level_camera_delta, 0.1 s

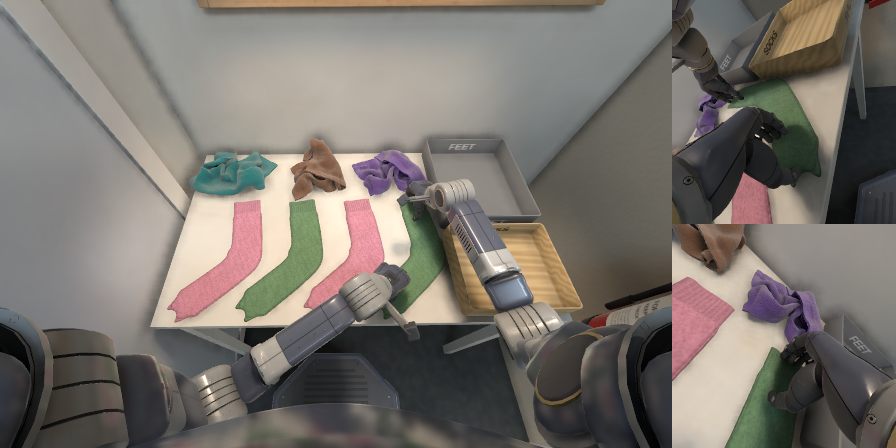R 236 691 487, 0 100 0, -11 0 99, 55, tips 15 12 124, 21 82 125, 4 82 125, -12 83 122, -27 85 109. L 138 691 215, 0 100 -1, -71 0 -70, 55, tips 15 -12 124, 21 -82 125, 4 -82 125, -12 -83 122, -27 -85 109. Base. Head 0 58. Camera 1510, 0 85 53, 100 0 0

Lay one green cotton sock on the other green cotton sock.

R500502500500500500501t500500500i500501500r500500500 L500502500t500500500i500499500m500500500r500500500l500500500 B500500500
